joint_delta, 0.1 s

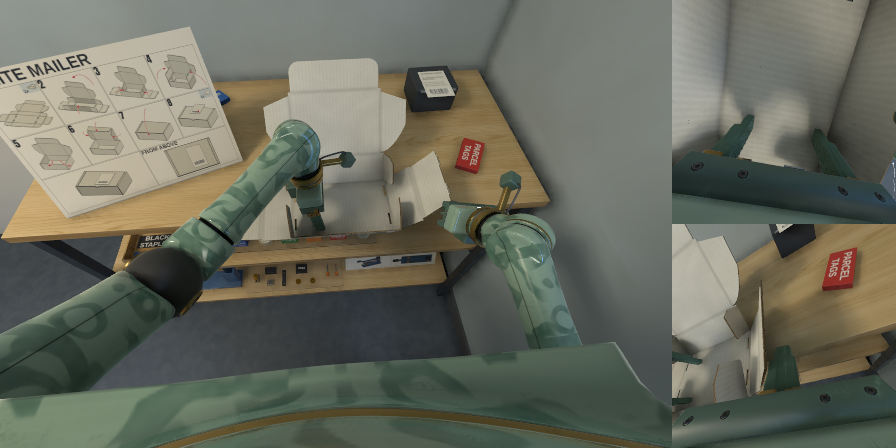R joints -8 13 2 118 35 -60 27, 460 -269 885, 80 14 -59, 0 -97 -24, 0. L joints 45 -3 -42 63 66 -110 -16, 498 0 836, 1 -15 -99, -100 2 -1, 80. Torso joints 384. Base. Camera 116 -7 1405, 51 -4 -86, -8 -100 0

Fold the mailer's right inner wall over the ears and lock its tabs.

R529466489547515390554510 L495502496493491515490501 B500500500
